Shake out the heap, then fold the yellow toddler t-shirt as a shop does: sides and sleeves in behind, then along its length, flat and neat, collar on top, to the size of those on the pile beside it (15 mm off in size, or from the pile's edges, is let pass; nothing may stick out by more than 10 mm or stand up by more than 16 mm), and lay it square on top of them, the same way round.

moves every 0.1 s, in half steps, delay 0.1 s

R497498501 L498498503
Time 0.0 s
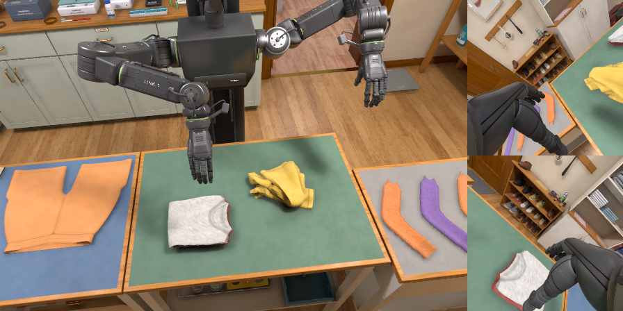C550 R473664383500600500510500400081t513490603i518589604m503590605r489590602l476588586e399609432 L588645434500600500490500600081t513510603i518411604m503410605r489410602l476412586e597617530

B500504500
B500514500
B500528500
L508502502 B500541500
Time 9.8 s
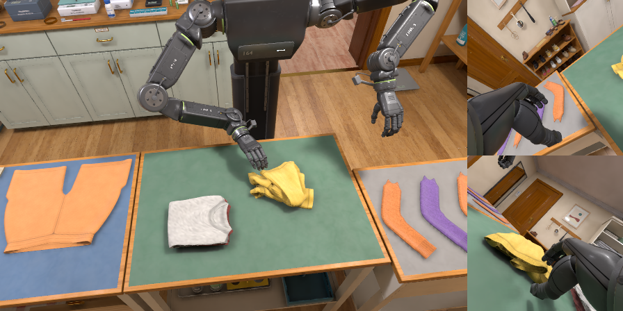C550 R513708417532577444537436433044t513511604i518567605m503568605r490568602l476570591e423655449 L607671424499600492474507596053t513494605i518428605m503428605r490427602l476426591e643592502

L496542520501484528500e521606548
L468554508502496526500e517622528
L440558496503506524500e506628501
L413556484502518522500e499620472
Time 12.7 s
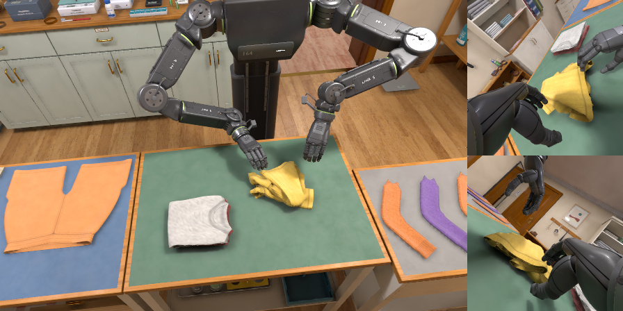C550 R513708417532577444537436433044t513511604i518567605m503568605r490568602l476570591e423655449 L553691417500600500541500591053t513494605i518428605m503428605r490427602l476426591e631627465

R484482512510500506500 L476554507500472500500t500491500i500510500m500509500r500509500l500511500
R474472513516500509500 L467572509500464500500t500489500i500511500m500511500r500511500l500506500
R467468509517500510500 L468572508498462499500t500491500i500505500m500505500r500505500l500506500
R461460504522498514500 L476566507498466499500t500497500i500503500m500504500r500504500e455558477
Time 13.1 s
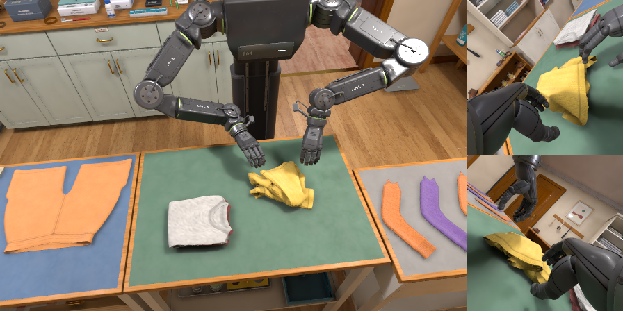C550 R510705419529581449540442429044t513511604i518567605m503568605r490568602l476570591e420652450 L550700418500600501527499596035t513485605i518438605m503437605r490437602l476434591e627634462

R455454498525498516500 L482560504498472499500t500497499i500502500m500501500e461548483
R444446494530500517500 L486552504498480499500t501484496i500510498m500506499e469540490
R440442492531500518500 L491546504500486500500t500495499i500502500m500501500e476532494
R455456495523500513500 L495530504500490500500t499503501i500498501
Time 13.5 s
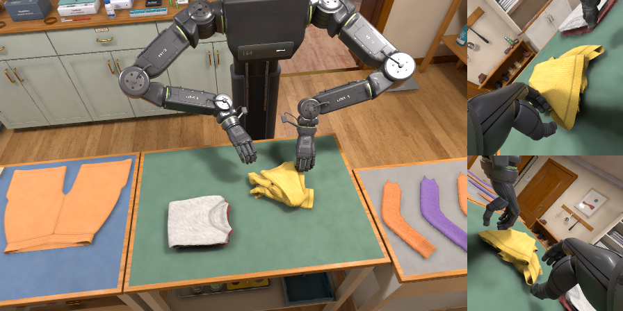C550 R501698419521591463545457421044t513511604i518567605m503568605r490568602l476570591e412641451 L546711418500600500511500599019t513475603i518444604m503441605r490439602l476437592e620643459

Lt499508502i500495501
R495492502
hold
hold
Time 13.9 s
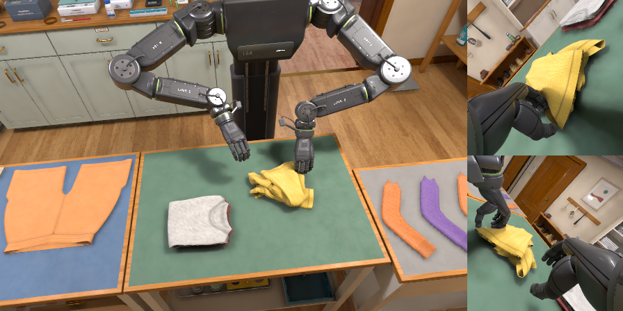C550 R497694418517594470547466418044t513511604i518567605m503568605r490568602l476570591e408633453 L546713419500600500507500600028t512481605i518440605m503440605r490439602l476437592e618646459

hold
hold
R501498503
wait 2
R501498503 L500500500
L500504500
L500508500
L501510503
L501510503
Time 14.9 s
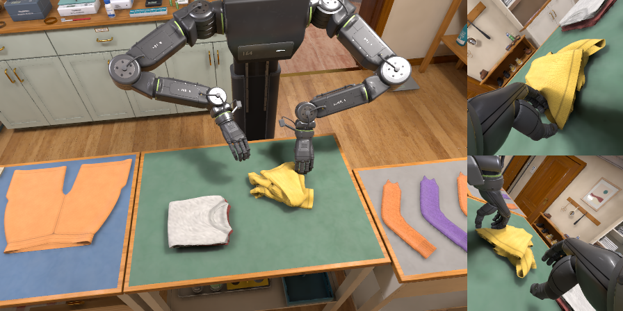C550 R497693419517594470547465419044t513511604i518567605m503568605r490568602l476570591e408633453 L546714418500600500508500600029t512481605i518440605m503440605r490439602l476437592e618646459

L501510503
L501510503
L501510503
L501498503
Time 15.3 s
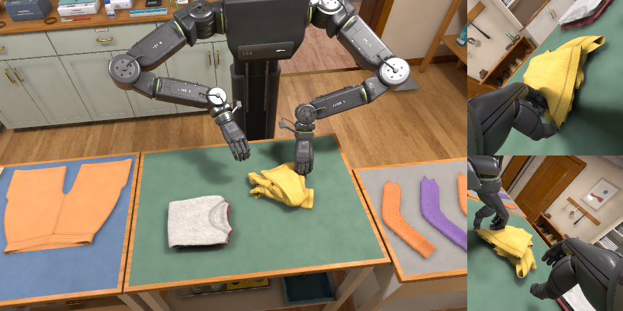C550 R497693419517594470547465419044t513511604i518567605m503568605r490568602l476570591e408633453 L546716418500600500508500600028t512481605i518440605m503440605r490439602l476437592e618647459

hold
Lm500499501
hold
hold
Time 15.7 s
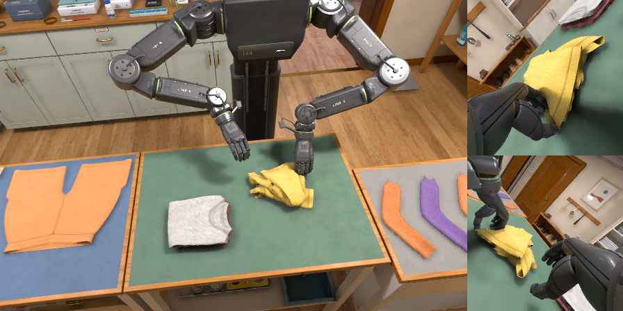C550 R497693419517594470547466418044t513511604i518567605m503568605r490568602l476570591e408633453 L546716419500600500508500600029t512481605i518440605m503440605r490439602l476437592e618647459

hold
Lt500497500i500502500m500502500r500502500l500503500
L500502500t500494500i500505500m500505500r500505500l500506500
Lm500505500r500505500
L501502503t500495500i500505500m500505500r500505500l501505500
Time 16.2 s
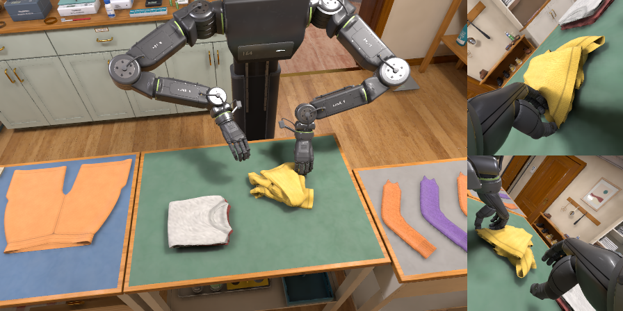C550 R497693419517594470547465419044t513511604i518567605m503568605r490568602l476570591e408633453 L546716418500600500508500600022t512478605i518442605m503443605r490443602l476442592e618647459

Lt500496500i500505500m500505500r500505500l501505500
L501504503t500495500i500505500m500505500r500505500l500505500
L501504503t500495500i500506500m500505500r500505500l500505500
Lt500495500i500506500m500505500r500505500l500505500
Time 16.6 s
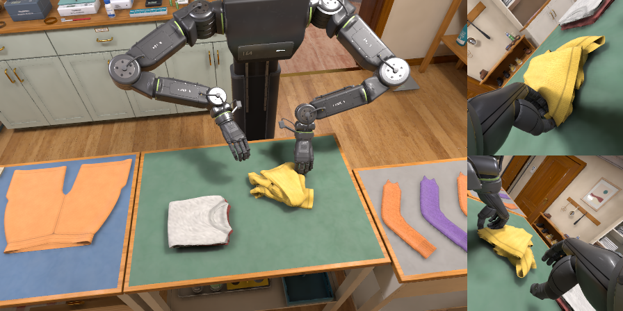C550 R497693419517594470547465419044t513511604i518567605m503568605r490568602l476570591e408633453 L546716418500600500508500600012t512472605i518447606m503448605r490449602l477448592e618647459

Lt500495500i500507500m500505500r500505500l500505500
L502504505500500500500t500495500i500508499m500505500r500506500l500505500
Lt500494500i500502499m500505500r500506500l500505500
Lt500494500m500506500r500506500l500505500
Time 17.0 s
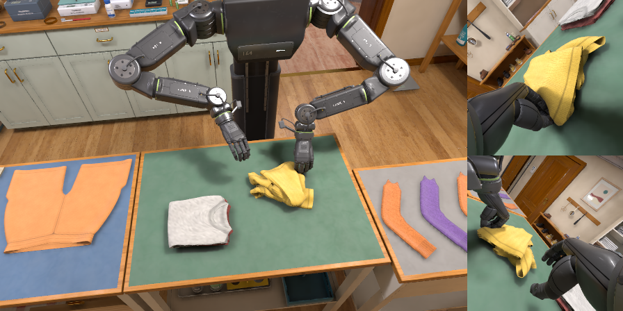C550 R497693419517594470547465419044t513511604i518567605m503568605r490568602l476570591e408633453 L546716418500600500507500600001t512467605i518453606m503454606r489455603l477454592e618647459

L501502503t500492499m500506499r500505500l500505500
Lt502482493i499510497m500505498
L501504503t505465482i498521492m501510494
Lt508453467i498529486m502515491
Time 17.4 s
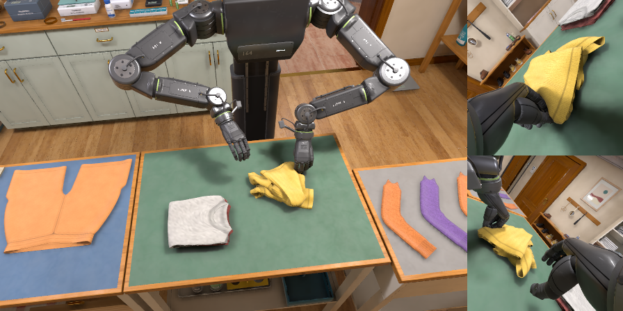C550 R497693419517594470547465419044t513511604i518567605m503568605r490568602l476570591e408633453 L546716418500600500508500600000t512465606i518453606m503456606r489461603l476459592e618647459

hold
hold
Lt508472478m501504498
Lt508478482
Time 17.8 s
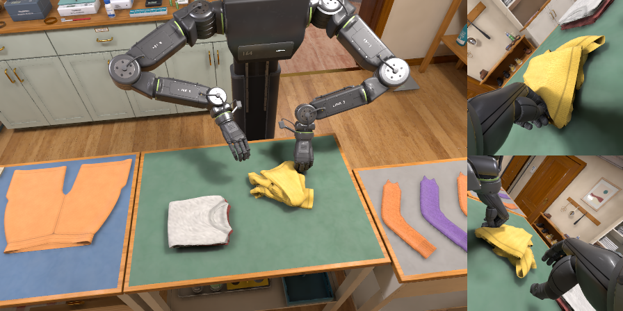C550 R497693419517594470547466419044t513511604i518567605m503568605r490568602l476570591e408633453 L546716418500600500507500600000t510443596i518460604m504466600r489461603l476460592e618648459

hold
Li498520488
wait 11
L503488504500502500500
L504478505
L507468504500504500500
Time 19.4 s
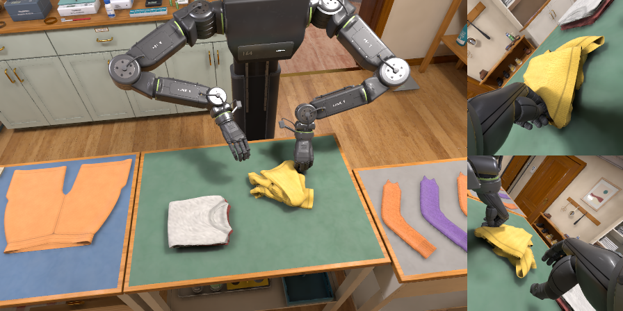C550 R497693419517594470547465419044t513511604i518567605m503568605r490568602l476570591e408633453 L546715419500600500508500600000t510442596i517462603m504466601r489461603l476460592e618647459

L507466504
L504466505499504502500
L504468505
L504468505500504500500
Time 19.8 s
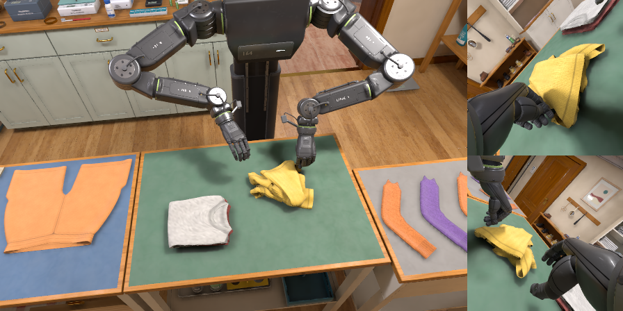C550 R497693419517594470547465419044t513511604i518567605m503568605r490568602l476570591e408633453 L547709419500600500510500600000t510442596i517462603m504466601r489461603l476460592e620645460

L505470503t504503502i499505498m500496502r500497500l500499500
L505478503t503508502i500503500m500496503l500497500
Lt503509502i500502500m500495503
Lt501509503i500503499m499495503
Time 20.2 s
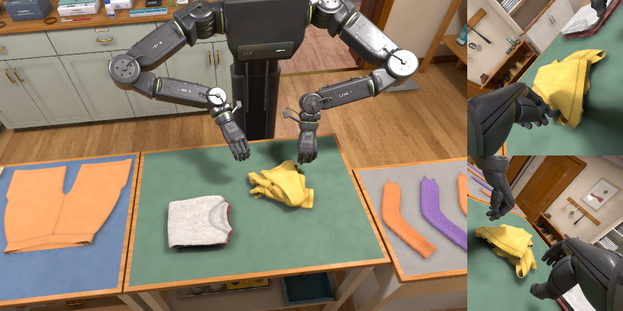C550 R497693419517594470547465419044t513511604i518567605m503568605r490568602l476570591e408633453 L548705419500600500511500599000t512445596i518459605m504466601r489459602l477458592e622642460

Lt500510505i500502499m499493503
Lt499516508i501498499m498491504
hold
Lt498516508i501498499
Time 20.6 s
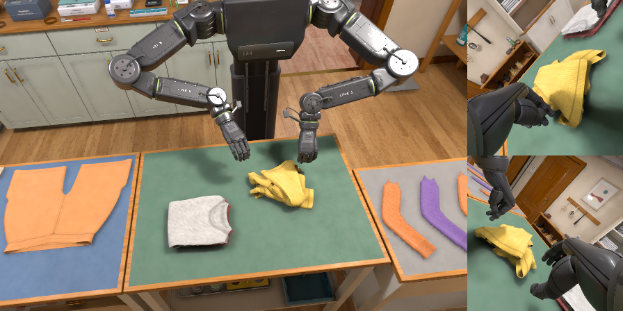C550 R497693419517594470547466419044t513511604i518567605m503568605r490568602l476570591e408633453 L548705419500600500511500599000t512447597i519460604m504466600r489458603l476457592e622642460

Lt498515508i502494501m498495502
Lt496524509i503485504m499499497r501502497l501500500
Lt494539506i501470504m500504483r502511485l505506494
Lt497550501i498459500m501503470r503512468l509514479
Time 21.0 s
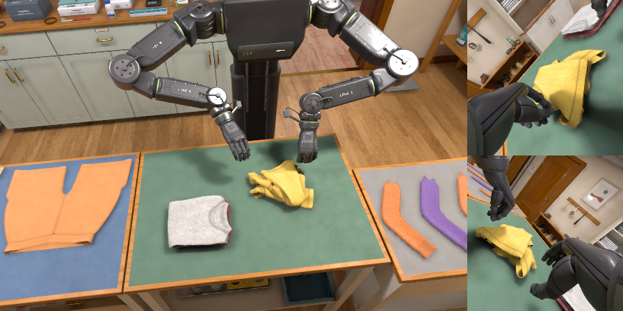C550 R497693419517594470547465419044t513511604i518567605m503568605r490568602l476570591e408633453 L548705419500600500511500599000t512457604i521451606m504465598r490460600l477457592e622642460

Lt495548498i495468498m499497468r501505463l506511466
Lt500530495i495480496m499495479r500496472l501503469
Lt502514497m500496492r499495487l499496481
Lt502504499i497496499m501499498l499497492
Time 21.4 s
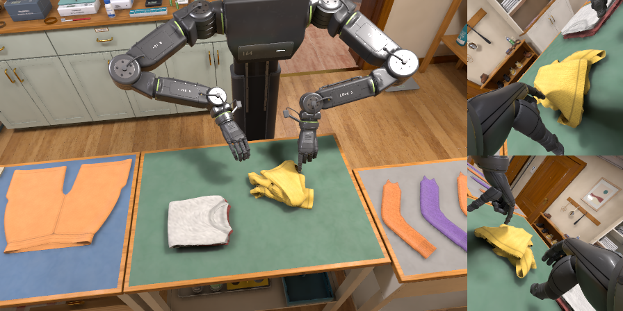C550 R497693419517594470547465419044t513511604i518567605m503568605r490568602l476570591e408633453 L548705419500600500511500599059t509509603i517413604m504464563r492467559l483469555e622642460

Lt502501500
Li498500500r500500499
Lt501498501i499502501l500500499
L497500501t501493502i499507502
L497504498t500488502i499512502
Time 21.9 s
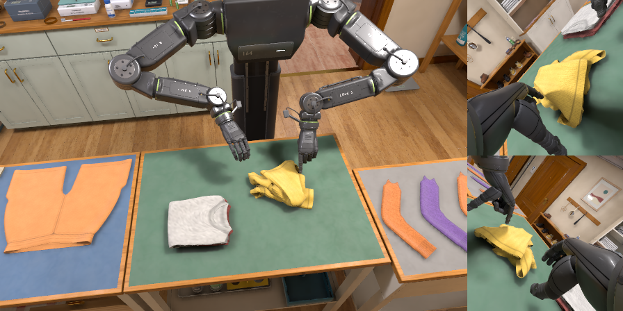C550 R497693419517594470547465419044t513511604i518567605m503568605r490568602l476570591e408633453 L548705419500600500511500599062t511511603i514410604m505463563r492466556l482467551e622642460

L495506497t501489501i499512501m501500500
L497508498t501489500i500507499
L497508498t501491499i500504498
L498508499t500490500i500506499
